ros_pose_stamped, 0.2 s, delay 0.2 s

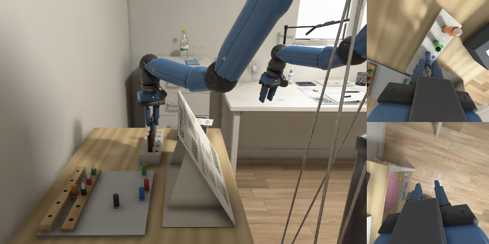R 657 81 952, 30 9 -95, 43 -90 5, 34. L 422 578 922, 0 0 -100, 38 -93 0, 23. Base. Camera -696 461 1345, 94 0 -35, 0 -100 1
right_pose: {position: {x: 0.6569, y: 0.0809, z: 0.9523}, orientation: {x: -0.961, y: -0.223, z: -0.160, w: 0.012}}
right_gripper: {position: 0.0343}
left_pose: {position: {x: 0.4224, y: 0.5775, z: 0.9218}, orientation: {x: 0.981, y: 0.192, z: 0.001, w: 0.000}}
left_gripper: {position: 0.0226}
base: {forward: 0.0000, left: 0.0000, turn_left: 0.000}

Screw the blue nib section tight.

right_pose: {position: {x: 0.6568, y: 0.0810, z: 0.9524}, orientation: {x: -0.961, y: -0.223, z: -0.160, w: 0.012}}
left_pose: {position: {x: 0.4229, y: 0.5778, z: 0.9215}, orientation: {x: 0.959, y: 0.284, z: 0.001, w: 0.000}}
left_gripper: {position: 0.0066}
